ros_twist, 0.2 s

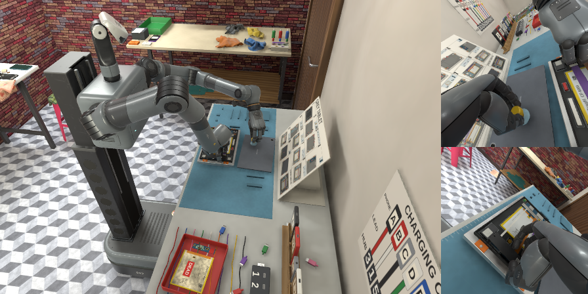R 445 57 26, 3 -10 -99, -12 99 -10, 12, tips 18 27 108, 26 66 109, 6 44 75, -13 40 67. L 602 178 60, 1 -5 -100, -43 90 -5, 14, tips 17 -29 124, 25 -59 125, 6 -58 124, -14 -43 56. Base. Camera 608 -926 950, -12 75 -65, 99 14 -1

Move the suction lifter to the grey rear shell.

right_twist: {linear: {x: -0.001, y: -0.005, z: 0.002}, angular: {x: 0.00, y: 0.00, z: 0.00}}
right_gripper: {position: 0.011}
right_thumb: {thumb_x: 0.000, thumb_y: 0.000, thumb_z: 0.000}
right_index: {index_x: 0.000, index_y: 0.000, index_z: 0.000}
right_middle: {middle_x: 0.000, middle_y: 0.000, middle_z: 0.000}
right_ring: {ring_x: 0.000, ring_y: 0.000, ring_z: 0.000}
left_twist: {linear: {x: 0.000, y: 0.000, z: 0.000}, angular: {x: 0.00, y: 0.00, z: 0.00}}
left_gripper: {position: 0.000}
left_thumb: {thumb_x: 0.000, thumb_y: 0.000, thumb_z: 0.000}
left_index: {index_x: 0.000, index_y: 0.000, index_z: 0.000}
left_middle: {middle_x: 0.000, middle_y: 0.000, middle_z: 0.000}
left_ring: {ring_x: 0.000, ring_y: 0.000, ring_z: 0.000}
cmd_vel: {linear: {x: 0.000, y: 0.000}, angular: {z: 0.00}}
